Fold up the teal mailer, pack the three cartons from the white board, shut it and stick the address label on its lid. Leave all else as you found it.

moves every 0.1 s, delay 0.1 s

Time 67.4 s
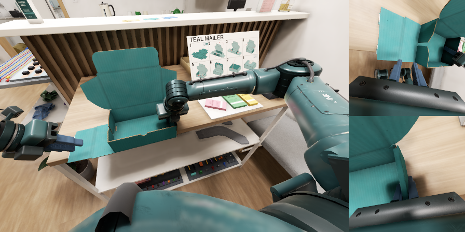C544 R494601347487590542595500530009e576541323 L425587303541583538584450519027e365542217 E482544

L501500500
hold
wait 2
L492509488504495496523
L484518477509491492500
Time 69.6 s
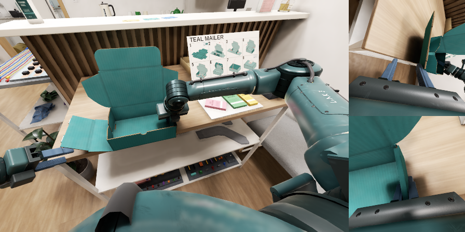C544 R494601347486590542596501529009e576542323 L415594301544562565567429521050e367542197 E482544

L527474513
L529480516501500499500e495502527
L531485517e496501533
L533489517500500501500
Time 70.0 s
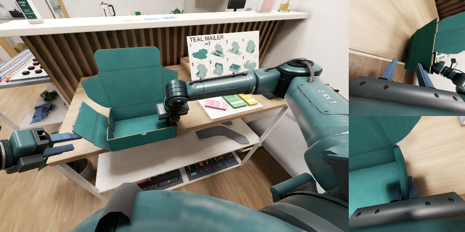C544 R494602347487590542596500529009e576541323 L425583307544561566567428521050e366543204 E482544

L532494515499500502500
L531498513498501504500
L527505511496501508500
L522509509494501512500
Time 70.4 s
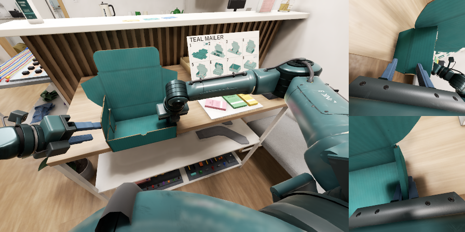C544 R494602347487590542596500530009e576541323 L439580313543563565569431521050e366544221 E482544

L515511507493501515500
L510512506493501517500
L506513505492501518500e513491540
Re499497500 L503513504492501518500e515488538
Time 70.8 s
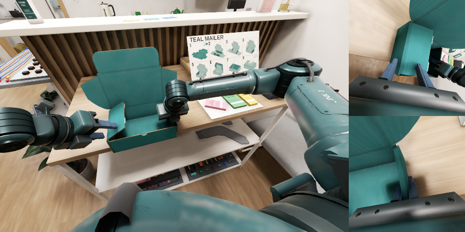C544 R495602347487590542595500530009e576541323 L446584316529576558582449526050e370544239 E482544

L500512503492501518500
L497512504492500518500
L494515506493500519500
L492518508494500518500
